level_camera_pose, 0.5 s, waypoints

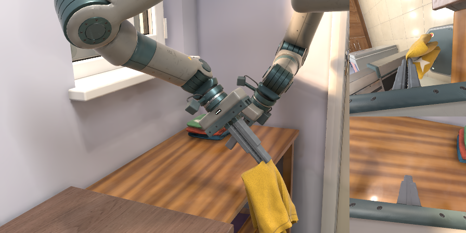R 154 429 1175, -49 83 28, 49 0 87, 0. L 190 357 868, 59 74 -33, -65 67 37, 3. Base. Camera 1285, -1 27 96, 100 5 0
R539607544451583528549500587000 L548589467559574467435567537003 B500500500

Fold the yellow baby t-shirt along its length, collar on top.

L547594467558574468435567537006
